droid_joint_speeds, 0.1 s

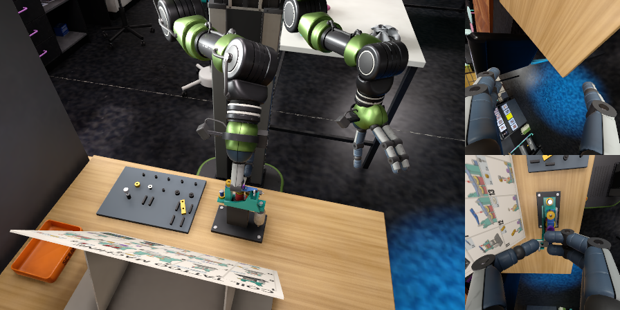R joints -39 20 84 -26 -70 -140, 557 106 1045, 4 2 -100, -100 -1 -4, 8, tips 0 -13 128, 12 11 129, -12 13 130. L joints 29 -16 118 0 -97 0, 413 404 1008, 61 33 -72, -63 -34 -69, 126, tips 0 75 145, 12 -74 147, -12 -74 147. Torso joints 816. Base. Camera 952 165 1533, -68 -13 -72, -20 98 1

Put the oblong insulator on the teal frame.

[-0.02, 0.03, -0.22, -0.01, 0.19, 0.04, 0.96, 0.000, 0.000, 0.000, 0.000, 0.000, 0.000, 0.000, 0.000, 0.000, 0.00, 0.00, 0.01, 0.00, 0.00, 0.00, 0.00, 0.000, 0.000, 0.000, 0.000, 0.000, 0.000, 0.000, 0.000, 0.000, 0.000, 0.000, 0.000, 0.00]
